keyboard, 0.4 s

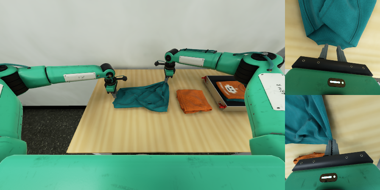R 188 512 573, 1 100 0, 3 0 100, 2. L -202 542 453, -1 100 0, -1 0 -100, 30. Base. Head 0 50. Camera 584, 0 77 64, 100 0 0

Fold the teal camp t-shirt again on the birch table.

R> x2 L> d28 r43 s10 l1
